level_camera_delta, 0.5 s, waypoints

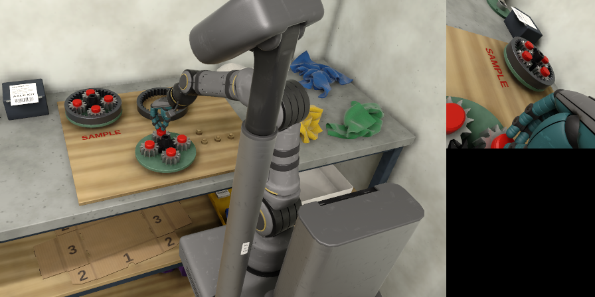R -111 729 972, 0 100 0, -78 0 62, 5, tips 13 31 104, 20 48 105, 5 49 105. Base. Camera 814, 6 63 77, 100 -10 0

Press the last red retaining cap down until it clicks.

R499498500500500500526t500487501i500512501m500512501 B500500500
